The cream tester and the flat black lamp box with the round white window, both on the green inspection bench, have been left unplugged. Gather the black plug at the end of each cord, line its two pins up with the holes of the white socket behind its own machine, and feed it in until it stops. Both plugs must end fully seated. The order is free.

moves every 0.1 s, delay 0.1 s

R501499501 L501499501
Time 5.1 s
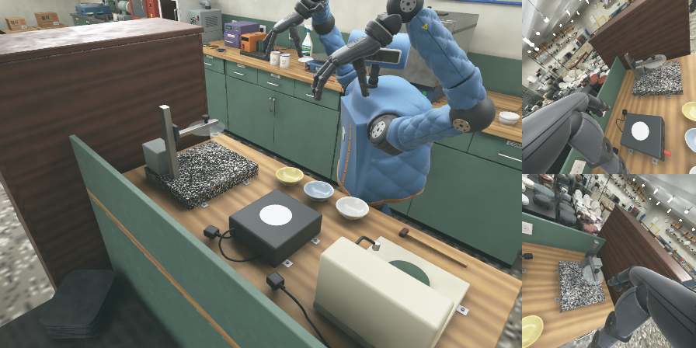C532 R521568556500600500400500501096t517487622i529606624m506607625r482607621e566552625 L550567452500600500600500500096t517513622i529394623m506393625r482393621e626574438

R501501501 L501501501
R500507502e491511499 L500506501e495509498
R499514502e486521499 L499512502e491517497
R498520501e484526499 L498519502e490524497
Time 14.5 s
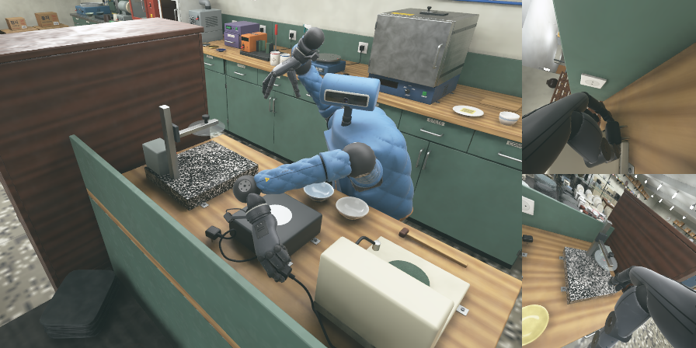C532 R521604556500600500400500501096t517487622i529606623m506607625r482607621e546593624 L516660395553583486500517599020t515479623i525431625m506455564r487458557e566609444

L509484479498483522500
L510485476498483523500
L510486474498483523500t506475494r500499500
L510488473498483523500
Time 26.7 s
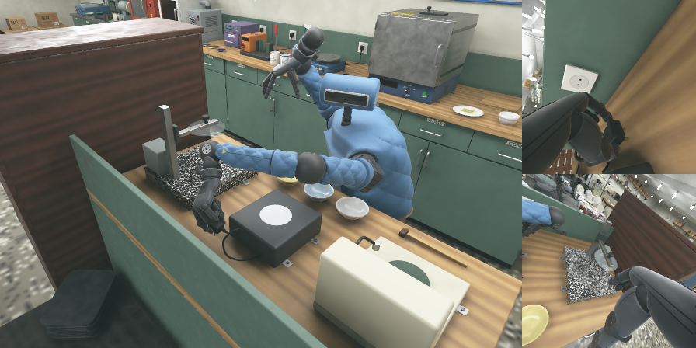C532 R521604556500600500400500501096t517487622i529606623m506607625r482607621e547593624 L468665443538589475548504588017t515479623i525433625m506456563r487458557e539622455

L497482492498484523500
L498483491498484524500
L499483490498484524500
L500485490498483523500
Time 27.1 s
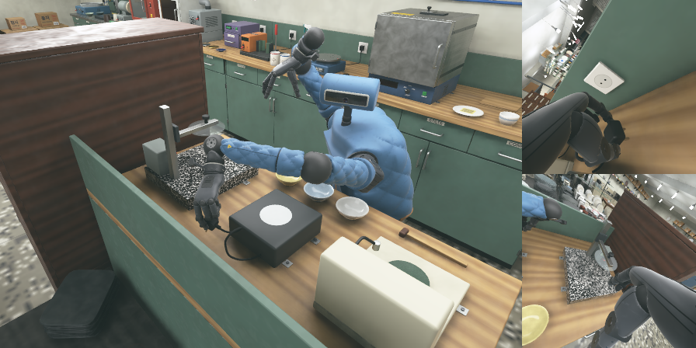C532 R521604556500600500400500501096t517487622i529606623m506607625r482607621e547593624 L465659439515597479525517595017t515479623i525433625m506456563r487458557e542621453

L500486490498483523500
L500488489498484523500e502506493
L500489489498484523500
L499491489498483523500
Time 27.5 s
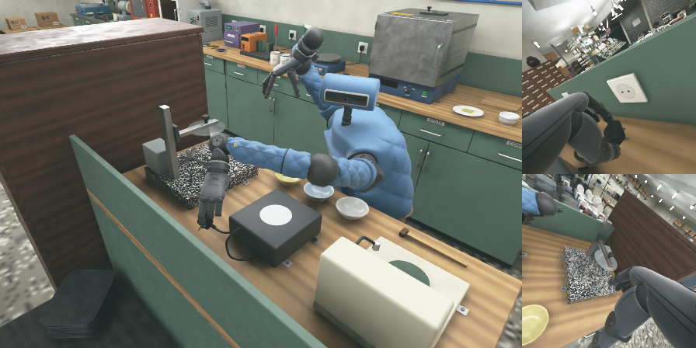C532 R521604556500600500400500501096t517487622i529606623m506607625r482607621e546593624 L463653434482595476490523597017t515479623i525433625m506456563r487458557e546622448

L498492490498483524500t508473492m500499500r500499500
L498494490497484524500
L498496490497484523500
L496498491498484523500
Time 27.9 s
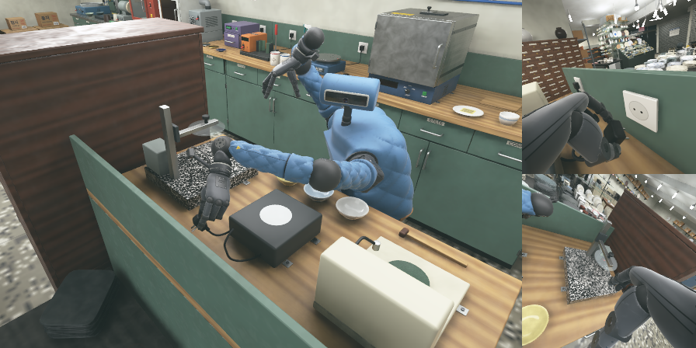C532 R521604556500600500400500501096t517487622i529606623m506607625r482607621e546593624 L461650428457584465459517590018t516478623i525433625m506455563r486457557e546624446

L494500492498484524500
L493501493498484524500
L492502495498484523500
L492502497499486519500
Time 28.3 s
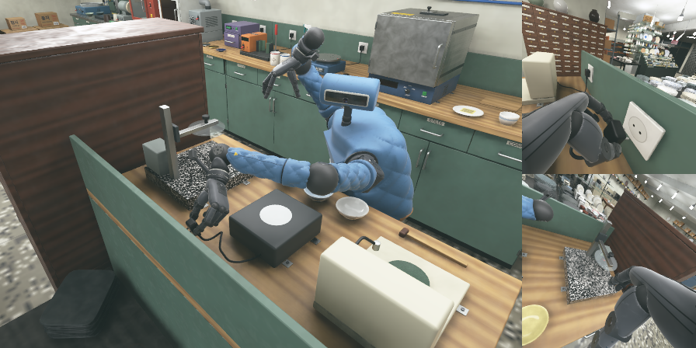C532 R521604556500600500400500501096t517487622i529606623m506607625r482607621e546593624 L457651424441564451436500577018t516478623i525433625m506455563r486457557e543627448

L494502499499490514500e487511507
L497500500499495508500e489511504
L500499500
L501498500500500501500
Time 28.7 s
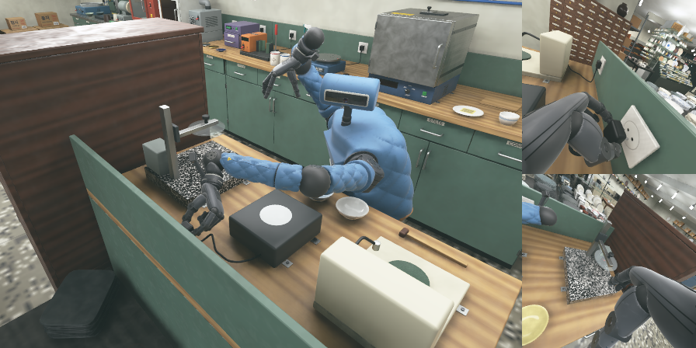C532 R521604556500600500400500501096t517487622i529606623m506607625r482607621e546593624 L454652423438553443428489568018t516478623i525433625m506455563r486457557e540630449

hold
hold
L500498501498501501500
L498498501496501502500e496508500
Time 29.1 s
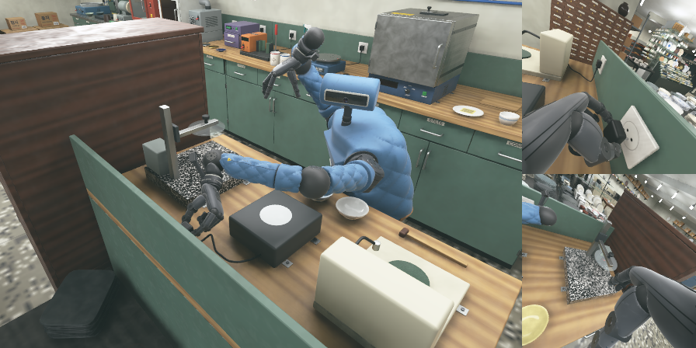C532 R521604556500600500400500501096t517487622i529606623m506607625r482607621e546593624 L454652422437552443428489569018t516478623i525433625m506455563r486457557e540630449

L498499499496501502500
L498500497
L497499496498500503500e495508501
L496499496497500504500e494513501
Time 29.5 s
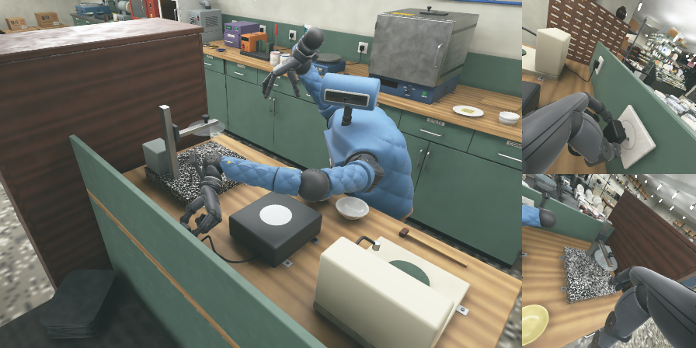C532 R521604556500600500400500501096t517487622i529606623m506607625r482607621e546594624 L453652421435548441429490570018t516478623i525433625m506455563r486457557e539633448

L495501495497500503500e493511502
L495499494497500503500e494508503
L495499495
L497500497
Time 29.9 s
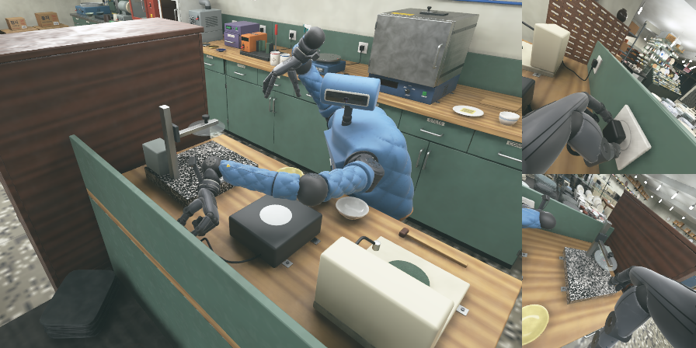C532 R522604556500600500400500501096t517487622i529606623m506607625r482607621e546593624 L451652419433544440430490570017t515478623i525433625m506455563r486457557e538636448

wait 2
L500498500t506481495i498520493
L501498502t502493499i499507498
L505498507t500501500i500499500e497506500
L509498512t500501500i500499500e500509497
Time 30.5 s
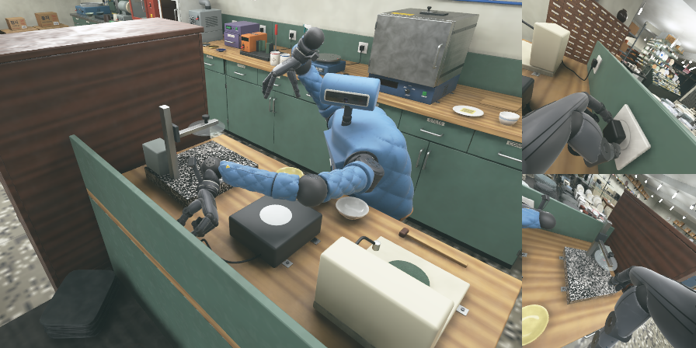C532 R521604556500600500400500501096t517487622i529606623m506607625r482607621e546593624 L451652419433543439430490570018t515478623i525432625m506455563r486457557e538636448

L511498515t500502500i500499500e500509497
L509497516t500503500i500499500e497508500
L495498521t500505500i500496500m500500502r500501501e485505513
L482499524t501509500i501490500m500501505r500501505e476501525
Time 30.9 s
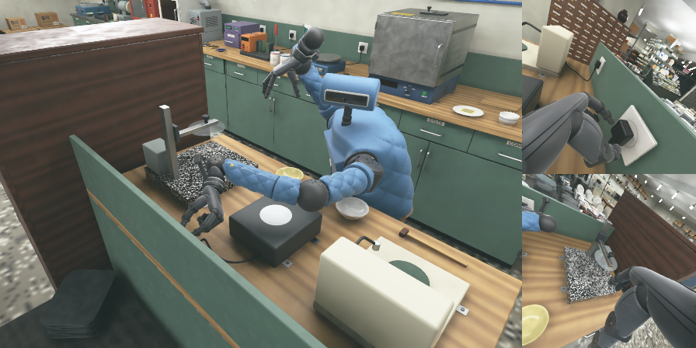C532 R522604556500600500400500501096t517487622i529606623m506607625r482607621e546593624 L454652426433543440430490570023t516481623i526428625m506455563r486457557e537640447

L482498515t501509500i501489499m500500506r500502506e480502522
L489497501m500500506r500502506e489502513
L492497494i500496500m500500506r500501505
L490497491m500501505
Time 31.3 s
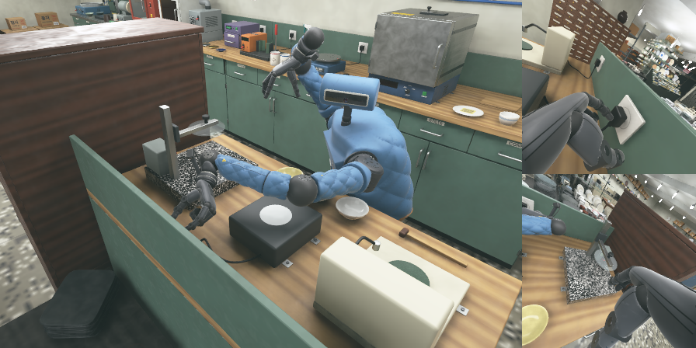C532 R522604556500600500400500501096t517487622i529606623m506607625r482607621e547593624 L448652431434544439429490570037t516490623i527419624m506455571r487460564e532640454

L488498489i500498501r500500502
L487498487i500499501
hold
Li500502502
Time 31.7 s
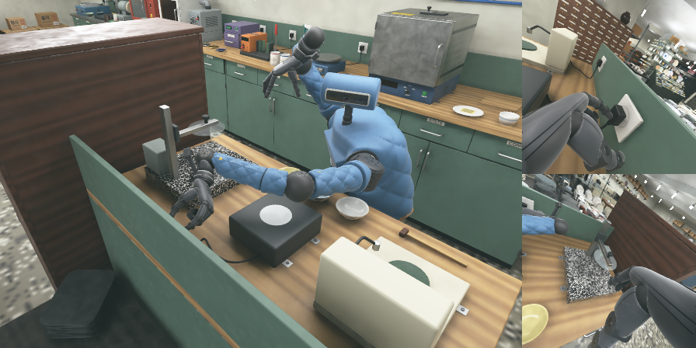C532 R522604557500600500400500501096t517487622i529606623m506607625r482607621e546593624 L446652432436544437427489567039t516491623i527414624m506456575r487460566e530640457

L491498484
L492498485i499503502
Li499504501
L497497491
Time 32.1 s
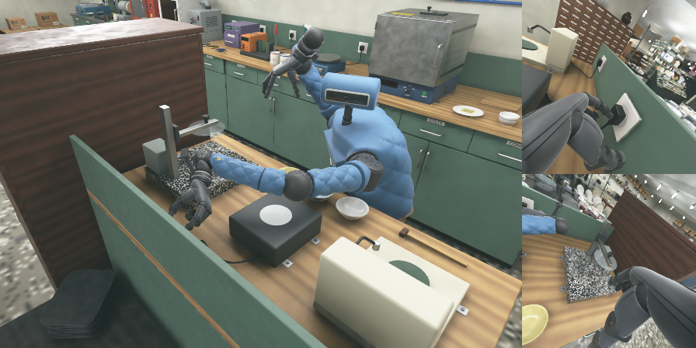C532 R522604556500600500400500501096t517487622i529606623m506607625r482607621e546593624 L445652431436544437426489567039t516491623i527414625m506456575r487460566e529640458

L504497498i499505500
L510495504499506500500
L513491509499507500500
L516485513499508500500i500499500
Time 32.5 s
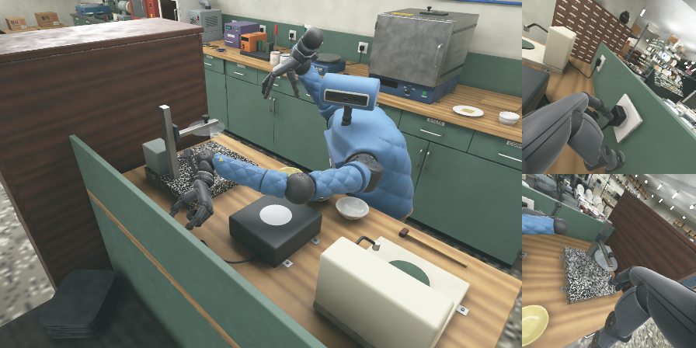C532 R521604555501600500400501501096t517487622i529606623m506607625r482607621e546593624 L447652432434544439429489570037t516491623i527419626m506456575r487460566e533639452

R502498502 L518478515500510500500
R501499502 L518475516500510499500
R501499501 L517472515500510500500
R501499501 L515470514500510500500
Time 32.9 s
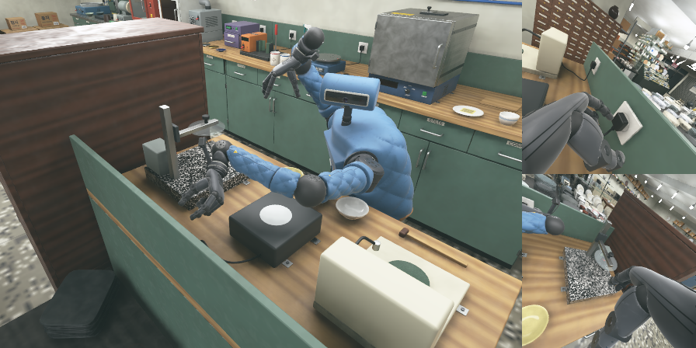C532 R521604556500600500400500501096t517487622i529606623m506607625r482607621e546593624 L453644437427543448438490578037t516491623i527418626m506456575r487460566e539636447

L514469511500509500500
L511469509500509500500
L508471507500509500500
L506476505500508500500
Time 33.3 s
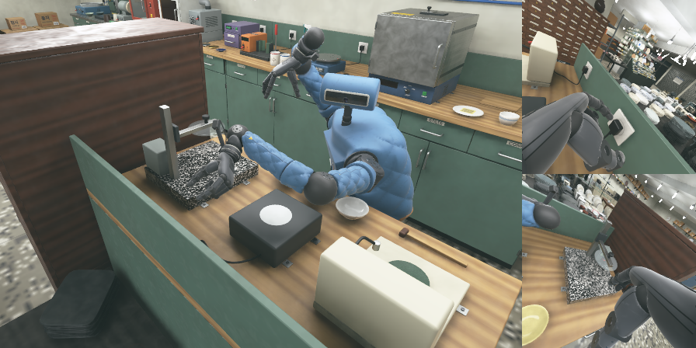C532 R521604556500600500400500501096t517487622i529606623m506607625r482607621e546593624 L459630443419543460452490587037t516491623i527418626m506456575r487460566e546630443

L504483502500505500500
L502490501500503500500
hold
hold
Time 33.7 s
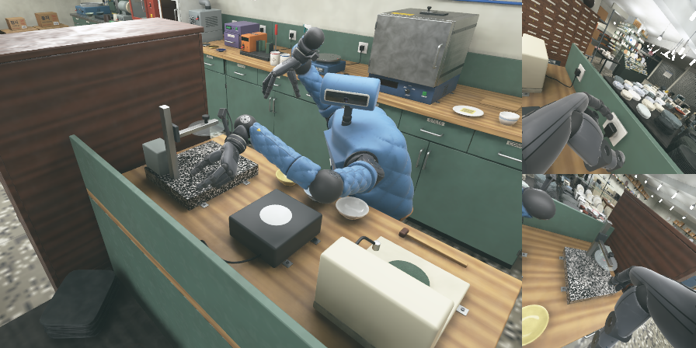C532 R521604556500600500400500501096t517487622i529606623m506607625r482607621e546593624 L460625444417544466458490590037t516491623i527418626m506456575r487460566e548629442

hold
hold
hold
hold
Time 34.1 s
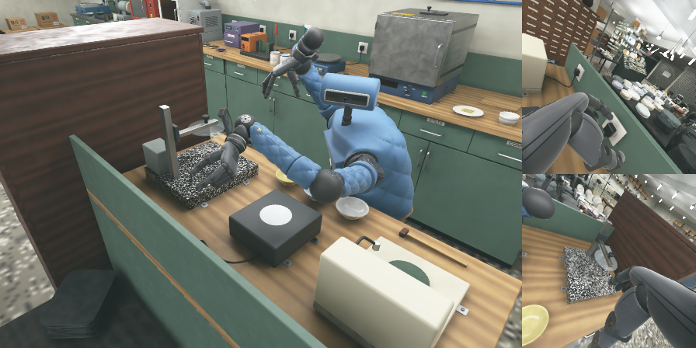C532 R521604556500600500400500501096t517487622i529606623m506607625r482607621e546593624 L460625444417544466458490590037t516491623i527418626m506456575r487460566e548629442

hold
hold
hold
hold
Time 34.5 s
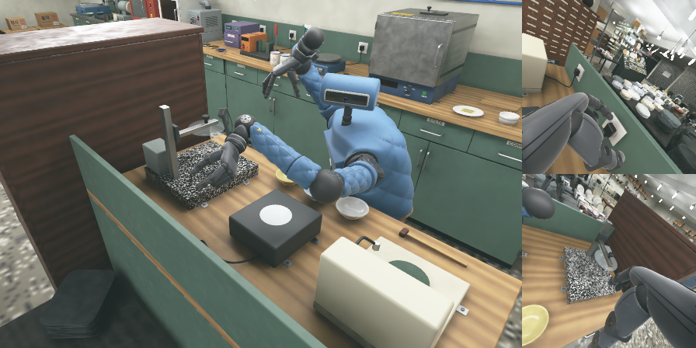C532 R521604556500600500400500501096t517487622i529606623m506607625r482607621e546593624 L460625444417544466458490590037t516491623i527418626m506456575r487460566e548629442

hold
hold
hold
hold
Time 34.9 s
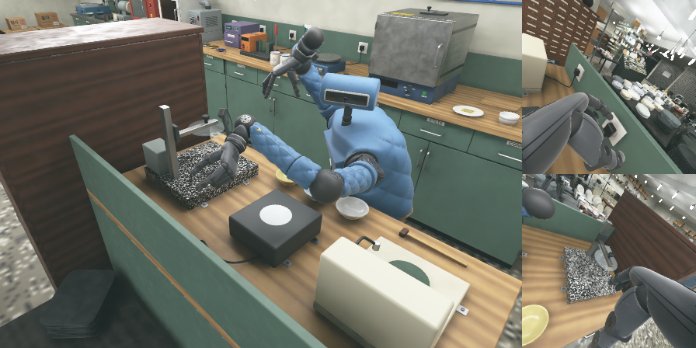C532 R521604556500600500400500501096t517487622i529606623m506607625r482607621e546593624 L460625444417544466458490590037t516491623i527418626m506456575r487460566e548629442

hold
hold
hold
hold
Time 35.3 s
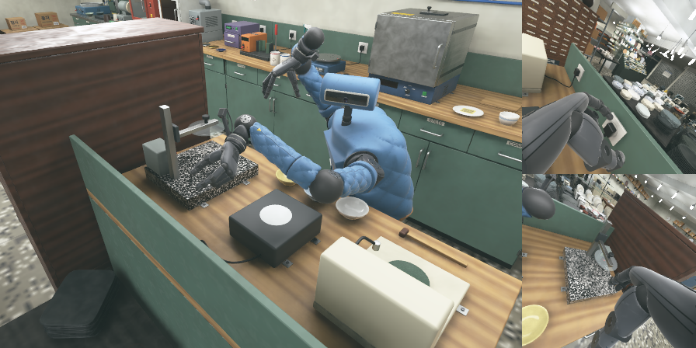C532 R521604556500600500400500501096t517487622i529606623m506607625r482607621e546593624 L460625444417544466458490590037t516491623i527418626m506456575r487460566e548629442

done
